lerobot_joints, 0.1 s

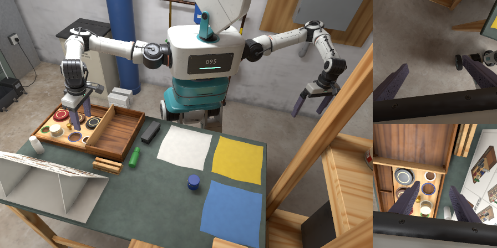R joints 63 110 -51 111 -84 103 -59, 256 -560 175, -6 -12 -99, 90 -44 0, 70. L joints 12 106 -7 113 106 -88 21, 340 452 152, 0 0 -100, 0 -100 0, 128. Torso joints 344. Base. Camera 996 -343 898, -66 20 -73, 22 97 7
{"right_j1.pos": 63.4, "right_j2.pos": 109.8, "right_j3.pos": -51.4, "right_j4.pos": 111.4, "right_j5.pos": -83.6, "right_j6.pos": 103.0, "right_j7.pos": -59.4, "right_grip.pos": 55, "left_j1.pos": 11.6, "left_j2.pos": 105.8, "left_j3.pos": -6.8, "left_j4.pos": 113.5, "left_j5.pos": 106.2, "left_j6.pos": -88.5, "left_j7.pos": 20.8, "left_grip.pos": 100, "t1.pos": 343.8, "forward.pos": 0.0, "left.pos": 0.0, "turn_left.pos": 0.0}

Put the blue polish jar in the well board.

{"right_j1.pos": 62.3, "right_j2.pos": 104.4, "right_j3.pos": -47.8, "right_j4.pos": 113.9, "right_j5.pos": -83.3, "right_j6.pos": 105.3, "right_j7.pos": -51.9, "right_grip.pos": 55, "left_j1.pos": 11.8, "left_j2.pos": 105.8, "left_j3.pos": -7.0, "left_j4.pos": 113.5, "left_j5.pos": 106.2, "left_j6.pos": -88.5, "left_j7.pos": 20.8, "left_grip.pos": 100, "t1.pos": 343.8, "forward.pos": 0.0, "left.pos": 0.0, "turn_left.pos": 0.0}
